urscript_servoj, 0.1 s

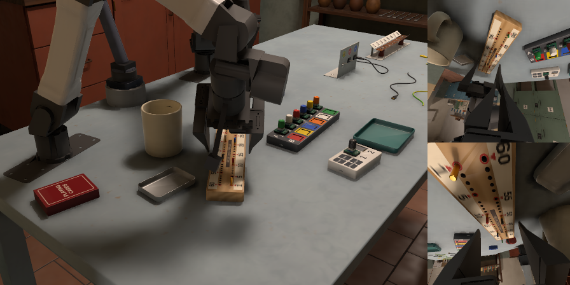R joints 13 23 98 67 56 -103, 380 -163 38, -23 52 -82, -91 -41 0, 75. L joints 52 15 89 36 89 -1, 348 -64 144, 39 -51 -77, 80 60 0, 13. Camera 720 -833 441, -43 77 -46, 87 49 0
servoj([0.2311, 0.3962, 1.7067, 1.1666, 0.9737, -1.7984]) # right
rq_move(1) # right
servoj([0.8991, 0.2639, 1.5472, 0.6340, 1.5563, -0.0196]) # left
rq_move(212) # left

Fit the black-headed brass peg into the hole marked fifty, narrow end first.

servoj([0.2311, 0.4096, 1.7447, 1.1145, 0.9737, -1.7984]) # right
